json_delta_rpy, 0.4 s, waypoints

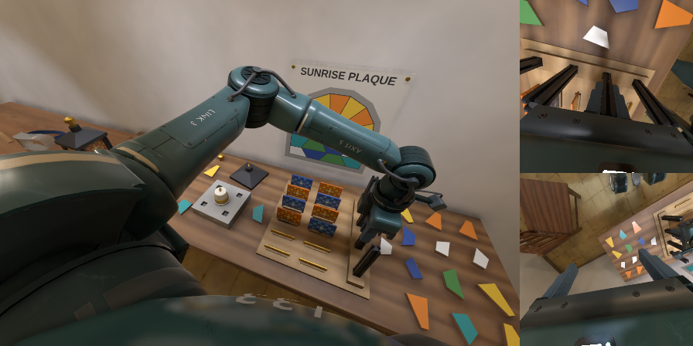R 373 -304 393, 0 0 -100, 0 100 0, 110. L 456 14 87, -1 0 -100, -96 -28 1, 16. Base. Head 39 42. Camera 94 52 520, 57 46 -67, 63 -78 0

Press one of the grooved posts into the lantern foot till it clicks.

{"left": {"position": {"x": -0.1, "y": 0.0, "z": 10.0}, "grip": 0.00}, "base": {"forward": -0.3, "left": 0.0, "turn_left": 0.0}}
